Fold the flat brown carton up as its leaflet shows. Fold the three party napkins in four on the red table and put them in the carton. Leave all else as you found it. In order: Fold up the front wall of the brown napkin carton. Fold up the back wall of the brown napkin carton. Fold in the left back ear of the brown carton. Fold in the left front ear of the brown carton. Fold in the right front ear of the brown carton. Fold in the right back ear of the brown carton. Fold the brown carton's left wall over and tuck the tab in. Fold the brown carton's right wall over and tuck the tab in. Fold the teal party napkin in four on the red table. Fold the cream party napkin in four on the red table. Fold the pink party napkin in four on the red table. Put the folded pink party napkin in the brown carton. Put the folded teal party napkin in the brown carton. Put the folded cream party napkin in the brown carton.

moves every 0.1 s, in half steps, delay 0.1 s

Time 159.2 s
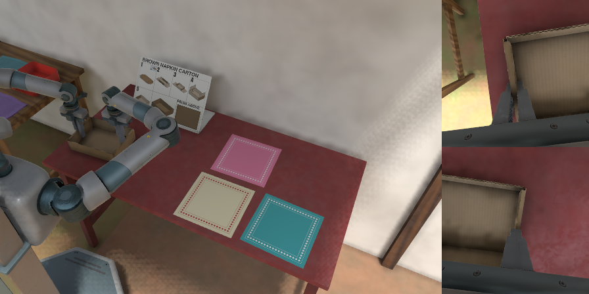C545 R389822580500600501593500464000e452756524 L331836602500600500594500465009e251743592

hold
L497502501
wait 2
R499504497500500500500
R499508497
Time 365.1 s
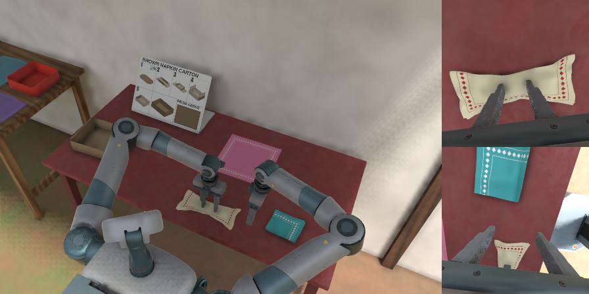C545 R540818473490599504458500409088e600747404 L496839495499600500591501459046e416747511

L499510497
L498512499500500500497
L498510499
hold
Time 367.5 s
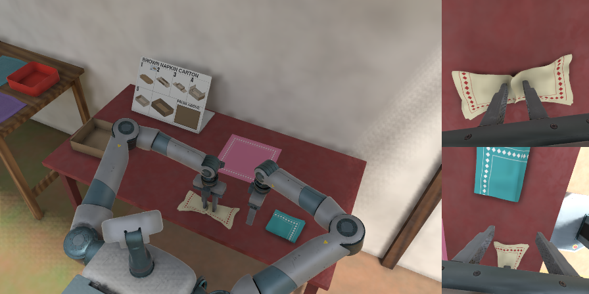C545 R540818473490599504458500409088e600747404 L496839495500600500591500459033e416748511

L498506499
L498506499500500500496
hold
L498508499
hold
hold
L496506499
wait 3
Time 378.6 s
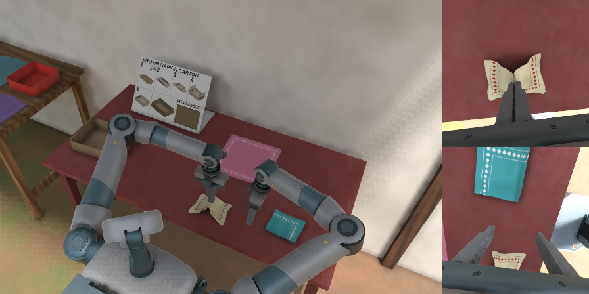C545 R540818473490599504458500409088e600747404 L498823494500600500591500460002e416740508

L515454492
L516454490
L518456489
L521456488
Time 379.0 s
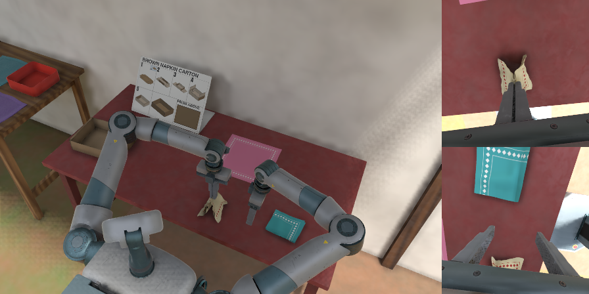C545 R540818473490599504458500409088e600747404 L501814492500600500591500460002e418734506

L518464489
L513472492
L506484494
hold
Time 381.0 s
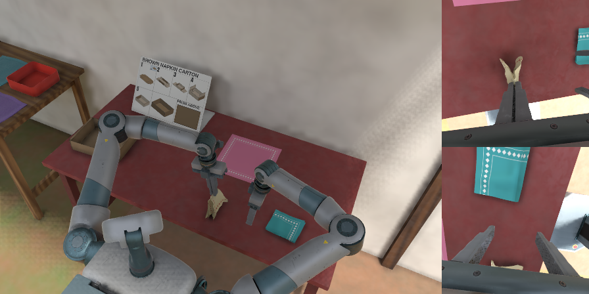C545 R540818473490599504458500409088e600747404 L499811493516598493590483460002e403739509

L458530518490500478500
L456532517492500479500
L458534518492500479500
L459536516492500480500
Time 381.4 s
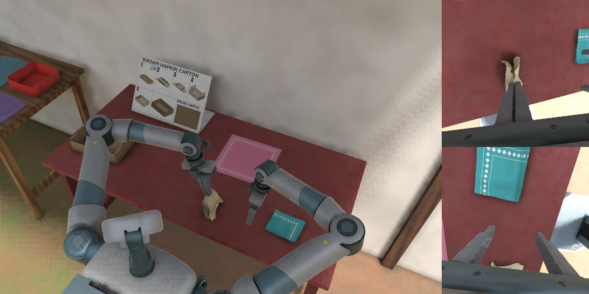C545 R540818473490599504458500409088e600747404 L493816496527595488587470461002e388748511

L461536517490500480500
L461538517490500480500
L463536515490500480500e425550492
L464536513490500480500
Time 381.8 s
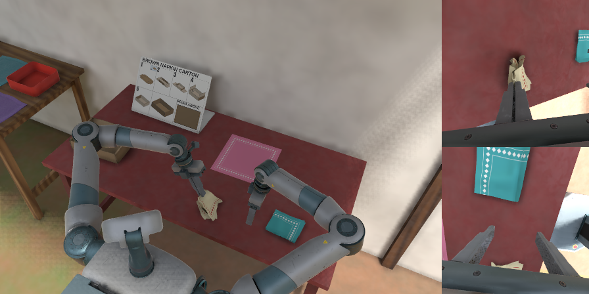C545 R540818473490599504458500409088e600747404 L486822499538591483583458463002e374757511

L466534514492500480500
L468534515492500480500
L470532513492500479500
L471532511490500478500
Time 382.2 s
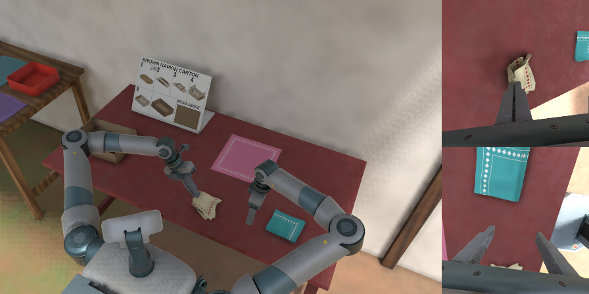C545 R540818473490599504458500409088e600747404 L481827501548585478578448465002e363765509

L471530511490500478500
L470530513490500480500
L470530513492500480500
L475526511493500483500
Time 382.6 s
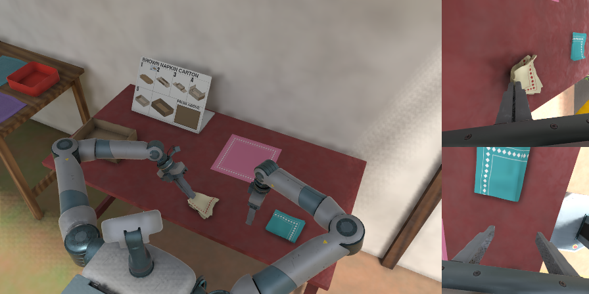C545 R540818473491599504458500409088e600747404 L477832503556578474572438468002e355772506

L481520506494500487500
hold
hold
L499502497501500498500
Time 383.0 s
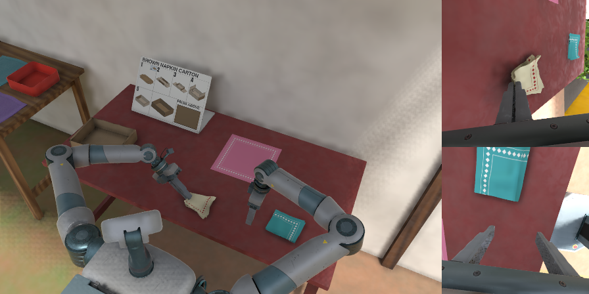C545 R540818474491599504458500409088e600747404 L473835505563572471566431471002e349778503

hold
hold
hold
hold
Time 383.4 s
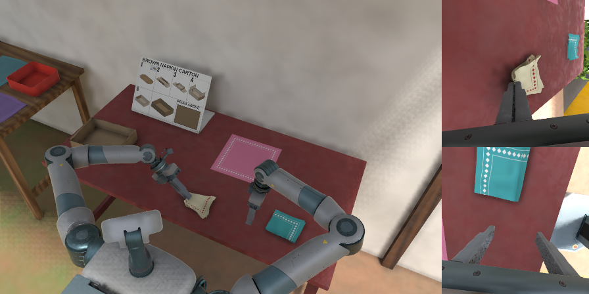C545 R540818474491599504458500409088e600747404 L473835505563572471566431471002e349778503

hold
L503500497
hold
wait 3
L501502498500500500512
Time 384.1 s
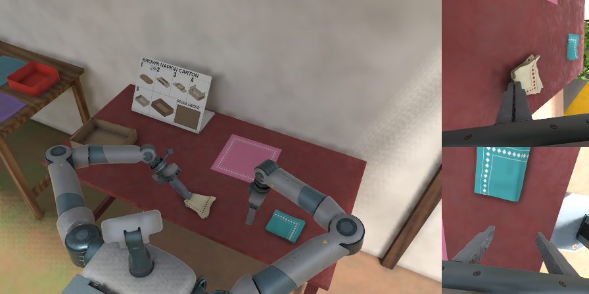C545 R540818474491599504458500409088e600747404 L474835505563572471566431471002e349778503

hold
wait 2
L499500497
hold
L494496500
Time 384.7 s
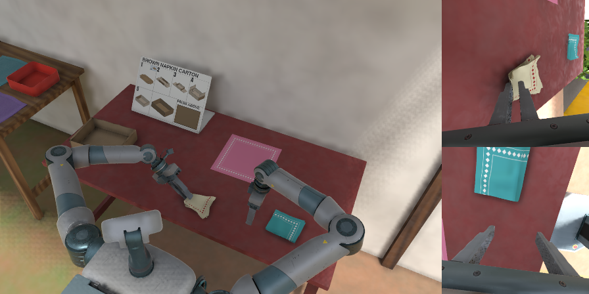C545 R540818474491599504458500409088e600747404 L474835505563572471566431471014e349778503

L489492503
L480484508
L473474510503500505500
L468462513506500513503
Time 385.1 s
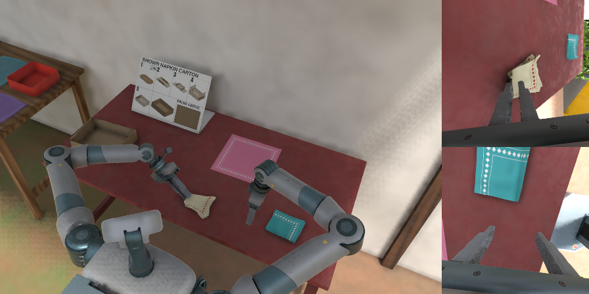C545 R540818474491599504458500409088e600747404 L472834505563572471566431471014e348778502

L469452511511500525500e511442506
L476456509512500527500e520442511
L486470504e520452509
Le513480506
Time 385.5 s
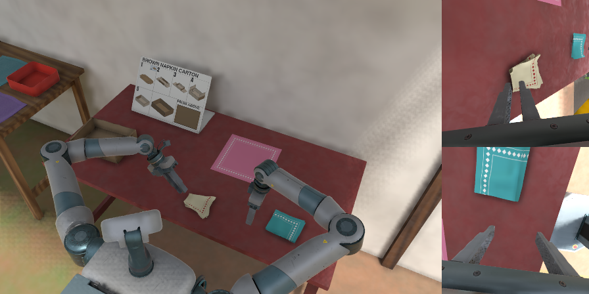C545 R540818473491599504458500409088e600747404 L467826508553581476574442467017e349769503

L496498499
hold
hold
hold
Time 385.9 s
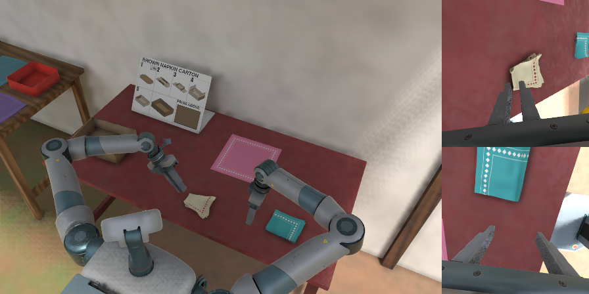C545 R540818473491599504458500409088e600747404 L466825508552582476575443467017e349768503

hold
R493502502501500503500 L501500498504506501500
R485502506503500505500 L501498498508512503503
R473504510504500508500 L501496496514522503500
R468504513506500508500 L501496496518528504500
R464506513505500510500 L501496496522532505500
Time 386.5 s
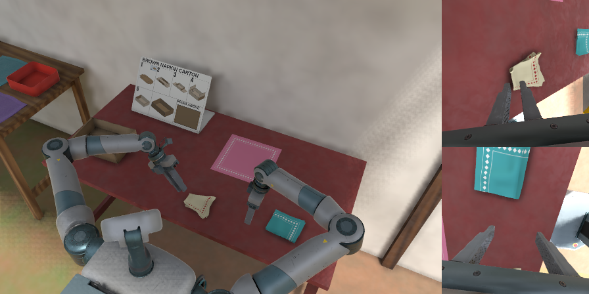C545 R538818475488599505458500409088e599748405 L467825508549584476573445459020e351768504

R461504515505500510497 L501496496522534505500
R461506515504500512497 L501496496522534505500
R461506515505500510500 L501498496522534505504e528484511
R461506515507500511500 L501498496522532505500
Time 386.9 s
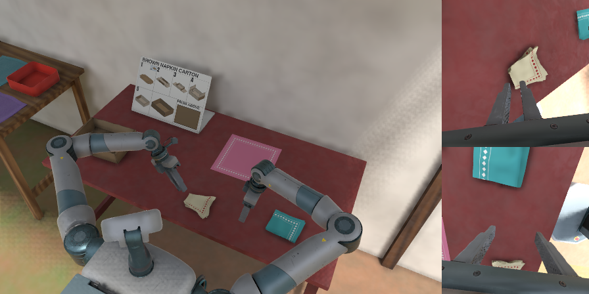C545 R531819477482598508458500409085e599750408 L467824507543588477564453440020e355766506

R461506515507500511500 L503498497522532505500
R463506517506500513500 L503500497521532507500
R463506517504500512500 L503500497521534507503
R463508517504500512500 L504500495521534507500
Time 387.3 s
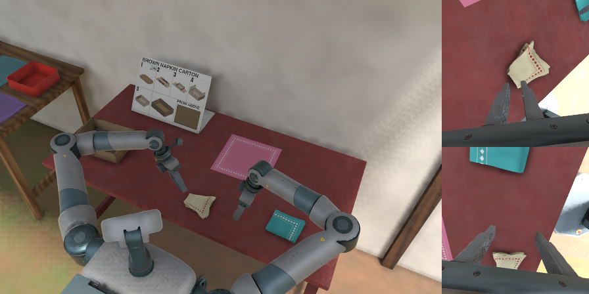C545 R525820480476597511458500409085e598752410 L467824507536591481553463424027e360763507

R461508515505500510500 L504500495520534504500
R461508515505500510500 L506500496520534504500e531480508
R461508515505500510500e491506516 L506502496520534504500
R463508515505500510500e491506516 L506502496519534506500
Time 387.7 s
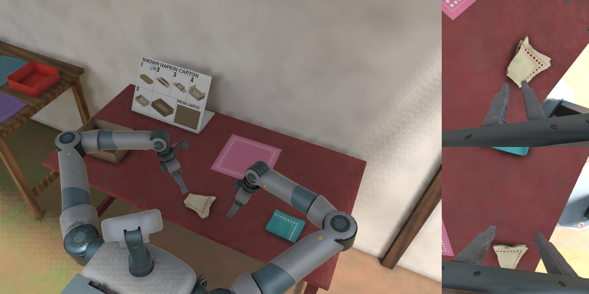C545 R520821483471595513458500409085e597754412 L468824507531594484540472413027e363762508

R463508515504500508497e490504518 L506502496516536509504
R464508513504500506500e489510520 L504502495513536511500
R464510513503500505500e489512522 L504504495511536510500
R464510513503500505500e489514522 L506506494511536510500
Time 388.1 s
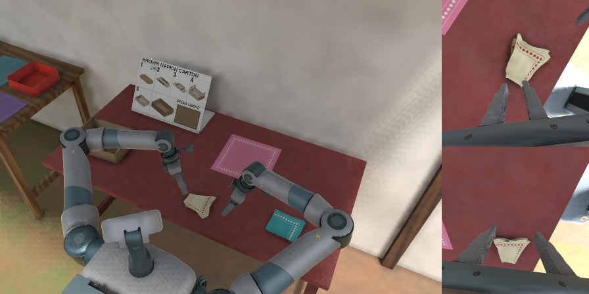C545 R513822486467593515458500409082e595756415 L469824507523597488520483403031e369759510

R463510515502500507500e486510523 L506506494511536510500
R463510515504500508500e487508521 L509506492511536510500
R466512514e487510521 L508506494511536510504
R466512514504500506500 L508506494511536510500
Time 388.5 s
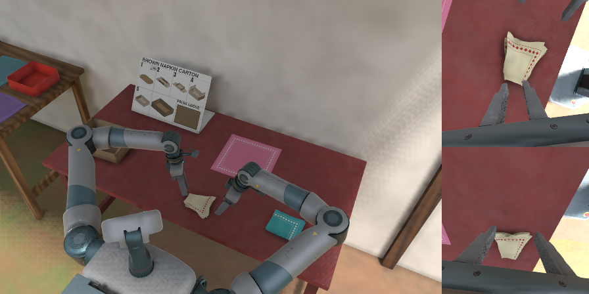C545 R508824488464592516458500409082e593757418 L470825506516598490503489401031e374758511

R464512513503500505500 L510506495511536510500
R463512515504500506500 L511508493511536512500
R463512515504500508500 L511508493511536510500
R464512513 L511510493511538510500
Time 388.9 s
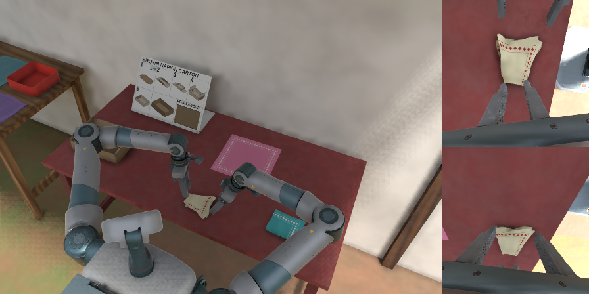C545 R502826491461590518458500409082e591760422 L472826505507600494480495402035e383756512

R466512514503500505497 L511508493511536510503
R471510511503500505500 L510508495510530509500
R479508508 L508506496508522507500
R486506504 L505504497505514504500
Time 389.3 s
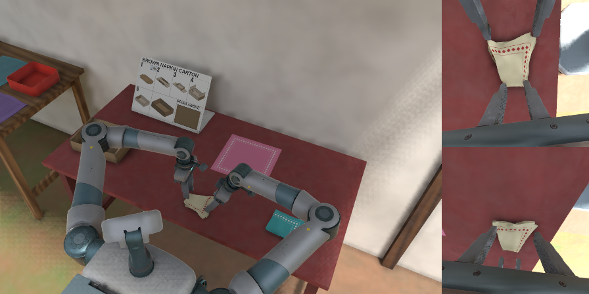C545 R497827494458589519458500409079e589762425 L473827504501600499462499407035e389755513

hold
hold
hold
hold
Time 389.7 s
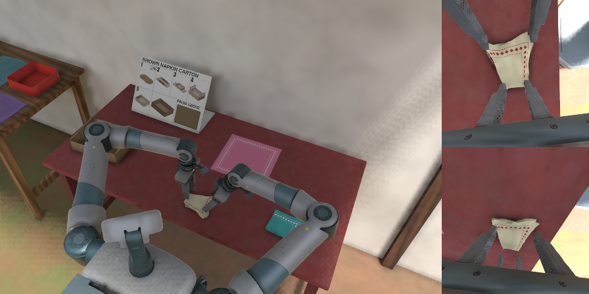C545 R495828494457588519458500409079e588762426 L474827504500600500458500409038e389755513

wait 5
R501500496
hold
hold
hold
hold
R495504503500500500497 L501506498500500500509
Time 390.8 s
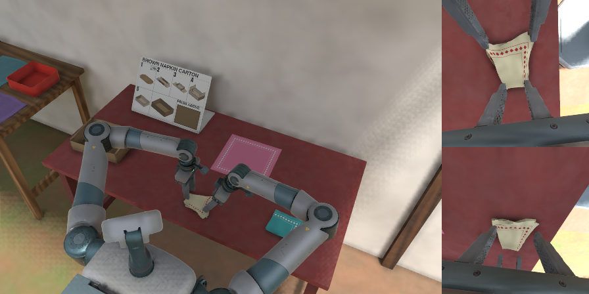C545 R496828494457588519458500409079e588762426 L474827504500600500458500409038e389755513

R492508506 L503512499
R489514509 L504518499
R488518511500498500500 L504522499
R488520511 L503524499
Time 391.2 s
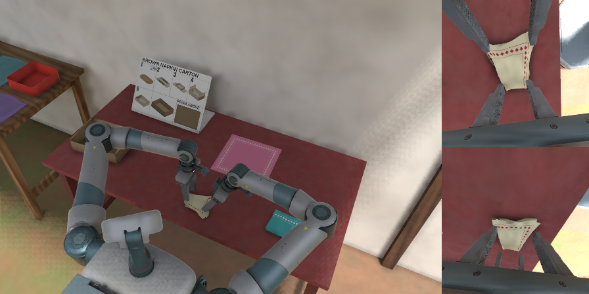C545 R494829495457588519459500409076e587763427 L474829505500600500458500409047e390757513

R489520509502496501500 L503524497
R490522505 L501524496
R492524504 L501524496
R496526501 L501526498
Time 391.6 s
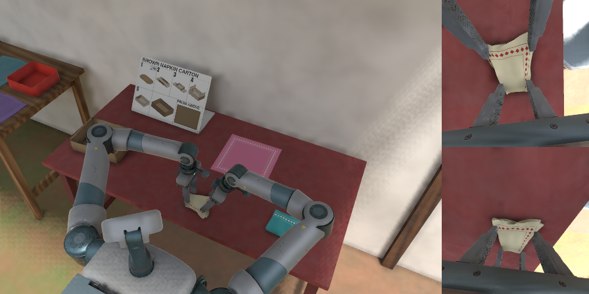C545 R492833497457588519460500408076e586766429 L475833504500600500458500409047e391759514

R496526501 L500526500
R496522499 L498522499
R498518499 L499516497
hold
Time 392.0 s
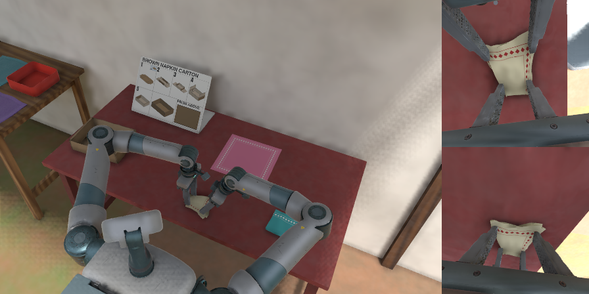C545 R492836497457588519460500408076e585768430 L475837504500600500458500409047e391761514

hold
L501502498
R499502497
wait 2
R499504497
R501510498
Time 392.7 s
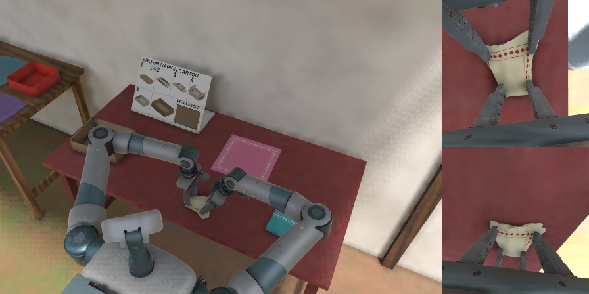C545 R492837497457588519460500408076e585768430 L475837504500600500458500409047e391761514

R501514498
R501516498
R501518498
hold
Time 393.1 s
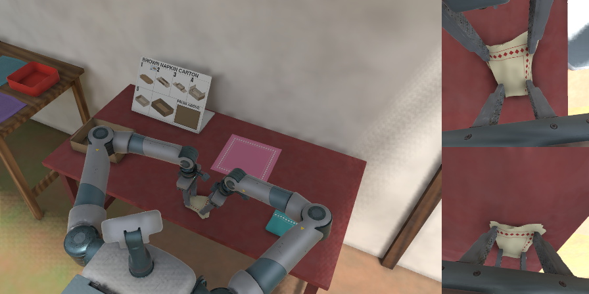C545 R492837497456588519460500408076e586769430 L475837504500600500458500409047e391761514

R501520498
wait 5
L500504500
L500510500499500502500
L500516500
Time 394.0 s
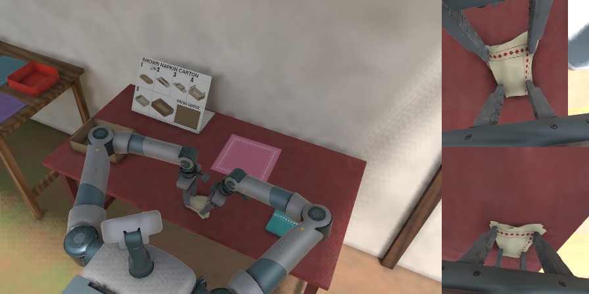C545 R492838497456588519460500408076e586769430 L475838504500600500458500409047e391762514

L500520500
L498520499
L498520499
L498524499498500499500
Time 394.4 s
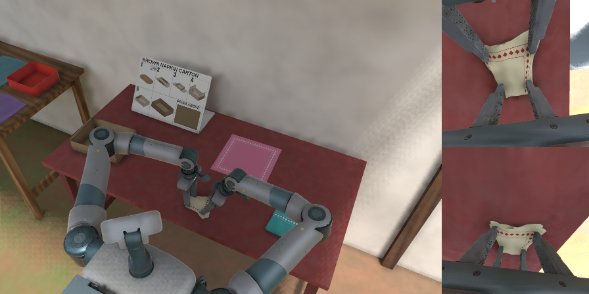C545 R492837497456588519460500408076e586770430 L475839504500600500458500409047e392763514

L498528499
R499522497
L498530499
hold
hold
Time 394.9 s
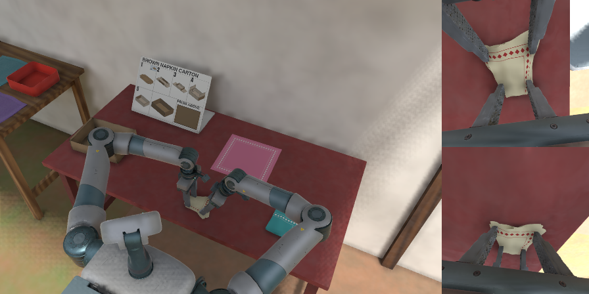C545 R492838497456588519460500408076e585770430 L475839504500600500458500409047e391763514

L498530499499500502503
hold
L496530499497500501504
L496532499
L494532498498500499504
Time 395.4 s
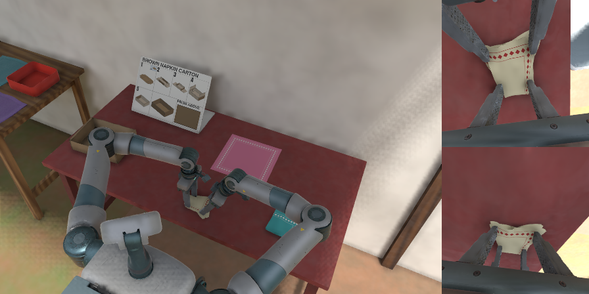C545 R492838497456588519460500408076e586770430 L475839505500600500458500409052e391763514

hold
L494534500499500502504
hold
L492534499499500502505
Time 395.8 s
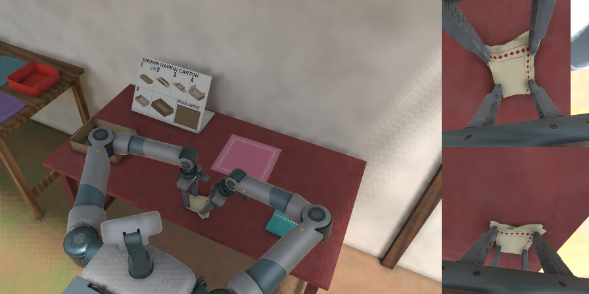C545 R492837497456588519460500408076e586770430 L475839505500600500458500409058e391763514

hold
L490534499499500502504
hold
L490534499499500502505
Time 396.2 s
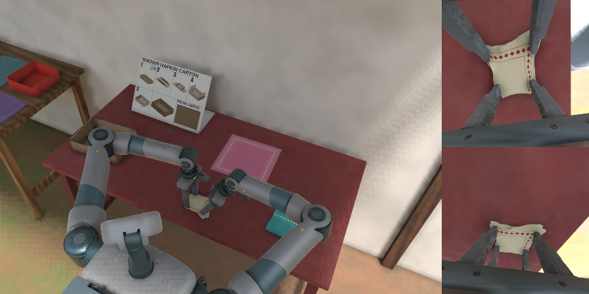C545 R492837497456588519460500408076e586770430 L475839505500600500458500409064e391763514

hold
L490534499499500502505
hold
L489534501499500502504
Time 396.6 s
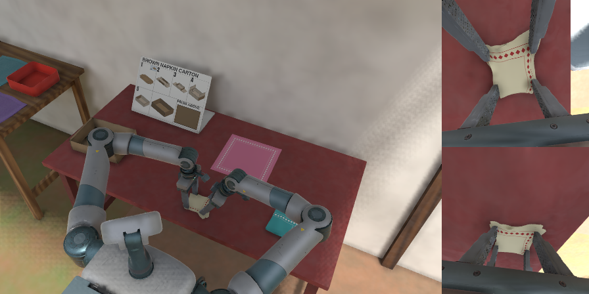C545 R492837497456587519460500408076e586770430 L475839505501600500458500409070e391763514

hold
L489536501499500502505
hold
L487534500
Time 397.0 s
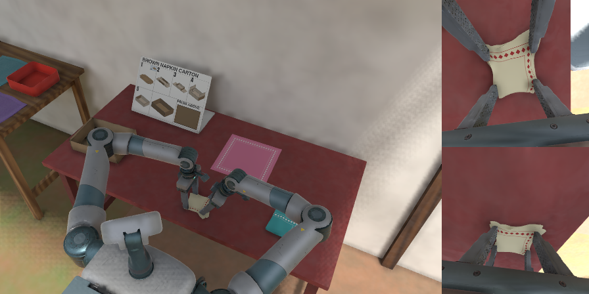C545 R492837497456587520460500408076e586770430 L475839505501600500458500409076e390763514

hold
hold
L489536501
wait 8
L487536500499500504503
hold
L487538500499500504505
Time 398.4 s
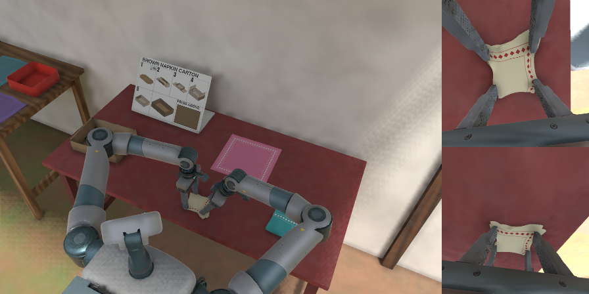C545 R492837497456587520460500408076e585770430 L475839505501600500457500409078e390764514

L487540500
L487540500499498504505
hold
R501522498 L487542500499500504505
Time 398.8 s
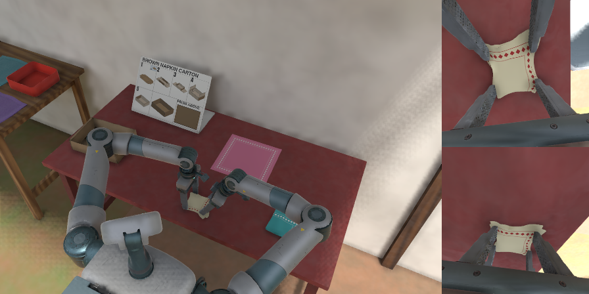C545 R492837497456587520460500408076e585770430 L474839505501600500458500409084e390764514

hold
L487542500497500503505
L485540499
L485540499499500504505
